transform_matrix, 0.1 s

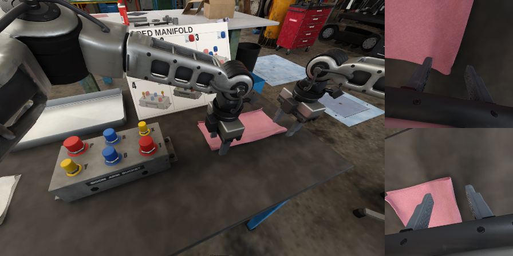R 482 -307 33, 7 2 -100, -95 -30 -7, 55. L 410 -78 33, 6 2 -100, -95 -30 -7, 55. Base. Head 0 45. Camera 121 0 382, 71 0 -71, 0 -100 0
right matrix: 0.302 -0.951 0.067 0.482 -0.953 -0.301 0.019 -0.307 0.002 -0.070 -0.998 0.033; gripper: 0.055
left matrix: 0.303 -0.951 0.062 0.410 -0.953 -0.303 0.020 -0.078 0.000 -0.065 -0.998 0.033; gripper: 0.055
base: 0.000 0.000 0.000
head: 0.000 0.784

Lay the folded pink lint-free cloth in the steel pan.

right matrix: 0.303 -0.951 0.067 0.482 -0.953 -0.302 0.019 -0.307 0.002 -0.070 -0.998 0.014; gripper: 0.044
left matrix: 0.304 -0.951 0.061 0.410 -0.953 -0.304 0.019 -0.078 0.001 -0.064 -0.998 0.015; gripper: 0.044
